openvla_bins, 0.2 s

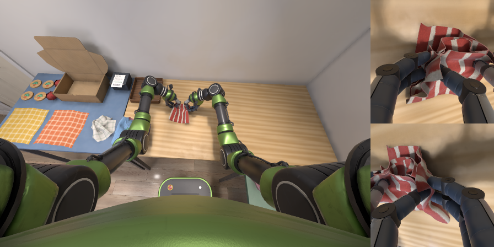R 29 -99 921, -32 40 86, 92 33 20, 0, tips 0 -10 145, 12 2 145, -12 3 146. L -60 -117 932, 32 41 85, 92 6 -38, 0, tips 0 3 144, 12 -10 149, -12 -15 143. Base. Head 0 63. Camera 829, 0 -45 -89

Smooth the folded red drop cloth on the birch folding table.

129 131 137 126 131 124 0 128 128 128 128 128 128 128 128 128 128 131 136 126 123 128 0 128 128 128 128 128 128 128 128 128 128 128 128 128 128
